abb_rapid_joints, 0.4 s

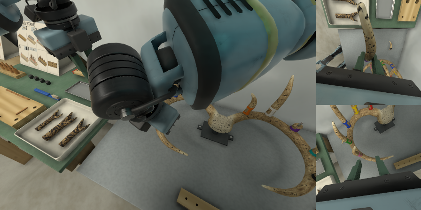R joints 145 5 -98 113 -88 97 -36, 415 -12 264, 42 -28 -86, -63 -77 -6, 41. L joints 135 39 -80 97 -79 103 -67, 518 187 348, 12 -4 -99, 79 -60 12, 21. Torso joints 393. Base. Head 0 46. Camera 200 0 538, 70 0 -72, 0 -100 0
T_ROB_R: MoveAbsJ [144.7,5.3,-98.2,112.9,-87.5,97.5,-35.6], vmax, fine, tool0;
T_ROB_R: g_MoveTo 41.4;
T_ROB_L: MoveAbsJ [134.6,38.6,-79.9,96.5,-78.7,103.0,-66.8], vmax, fine, tool0;
T_ROB_L: g_MoveTo 21.4;
Set_torso [393.0];
Set_base [0.0,0.0,0.0];
Set_head [-0.1,45.7];

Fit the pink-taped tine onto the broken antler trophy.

T_ROB_R: MoveAbsJ [141.1,26.8,-94.9,125.1,-82.9,90.6,-37.1], vmax, fine, tool0;
T_ROB_L: MoveAbsJ [134.7,38.6,-79.9,96.4,-78.7,103.1,-66.8], vmax, fine, tool0;
T_ROB_L: g_MoveTo 1.2;
Set_base [-0.1,0.1,0.0];
